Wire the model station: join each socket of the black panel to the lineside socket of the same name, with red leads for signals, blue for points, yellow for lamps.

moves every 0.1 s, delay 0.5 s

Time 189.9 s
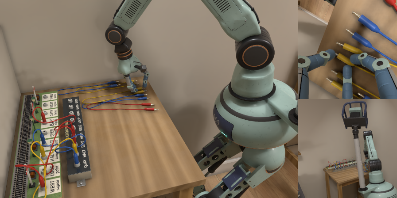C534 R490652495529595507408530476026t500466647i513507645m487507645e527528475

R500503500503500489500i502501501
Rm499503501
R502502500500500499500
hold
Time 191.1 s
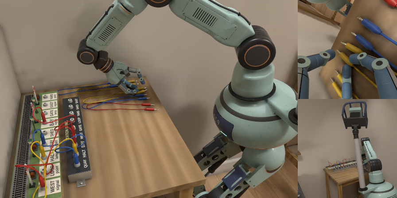C534 R489652494568571517431571482024t500466647i512505645m488505645e510549474

Rm500502500
hold
hold
hold
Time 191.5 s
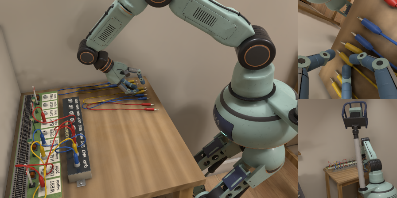C534 R489652494568571517431571482024t500466647i512505644m488505644e509549474

hold
R501499501498500506500i502502501m498502501
R502498501497499513500
R503497501496499516500m498503501
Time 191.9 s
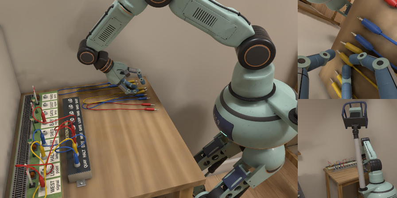C534 R489652494568571517431571482024t500466647i512505644m488505644e509549474

R502496501496499516500i502502501m498502501
R502496502496500516500
R502496502496500516500i500501501m500500501
R502496501496499516500
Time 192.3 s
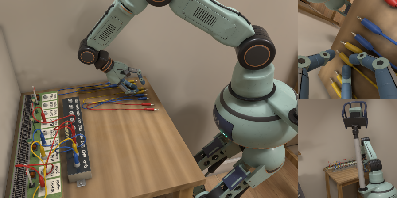C534 R489652495566573516429568481024t500466647i513505644m488505644e511547474

R502497501496499516500
R503498501495499516500m500501501
R503497501495499516500
R503496502496500515500
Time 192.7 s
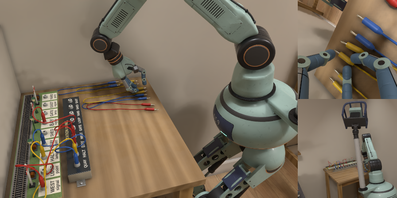C534 R490652495546588512415548477028t500466647i515507645m486508645e520534475

R503497502496500514500i500501501
R501502501
R500507501500500503500
R499508500
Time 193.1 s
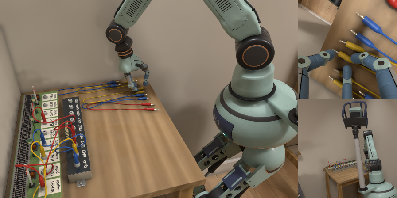C534 R491651495523597506407524473028t500466647i514508646m486508646e530525475

R500506500500500500500
R501505500
R500504500t500499499i501500500
R500504500
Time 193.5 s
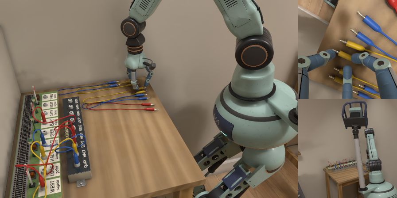C534 R491650496505600501404505472029t500466647i514508646m485509646e537519476

hold
R501504500i500501501
hold
Rt500499500
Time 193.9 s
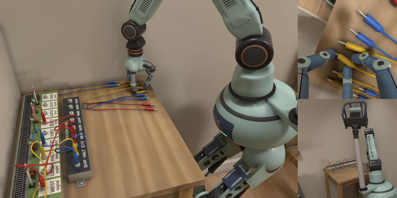C534 R491653496504600501404504472029t500467647i514509646m485509646e536520476

Rm501500500
R501505500
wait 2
Ri499499500m501499500
Rm501500500
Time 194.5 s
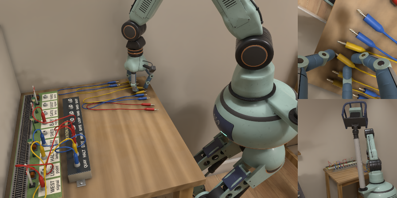C534 R491653496504600501404504472029t500466646i515508646m486508646e536520476

Rt500499500
Ri500500501
Ri501501501m499500501
hold
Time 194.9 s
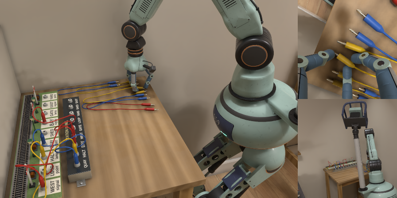C534 R491653496504600501404504472029t500465646i514508646m486508646e536520476

hold
hold
hold
R500504499502500491500
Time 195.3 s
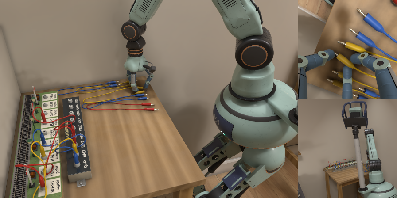C534 R491653496504600501404504472028t500465645i513507645m487508645e536520476

R499503499504500483500
R499503499505500480500
R499503499505500480500i501500501
R500504499505500480500
R500504500506500481500i502500501
R500504500504500488500
hold
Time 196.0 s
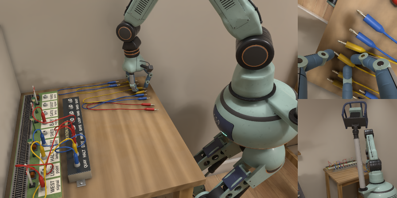C534 R490652496515599504405516472028t500465645i513508645m487508645e532523476

hold
Rt500501501i501501500m499501500
hold
hold
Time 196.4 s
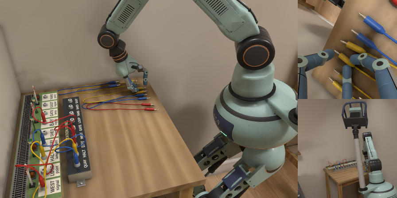C534 R490652496542590512413543475026t500465646i512507645m487506645e522532475

Ri501501500m499501500
Rt500501500
Rm499502500
hold
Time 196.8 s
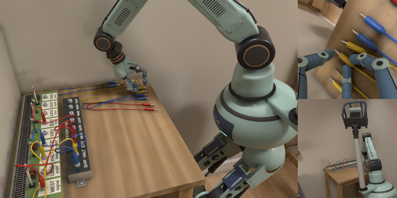C534 R490652496544589513415546475026t500464646i512506645m488506645e521534475

hold
hold
R501499501498501505500i503502501m497502501
R502497501497501512500i502502501m498502501
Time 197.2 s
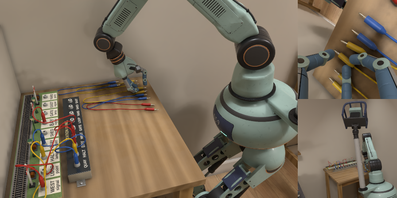C534 R490653496545589513415546475025t500466646i512506643m487505644e520534475

R502496501497501514500i502503501m498502501
R501496501496501514500i500501501m500501501
R501496501496501514500m501500500
R501496501496502515500i499499500
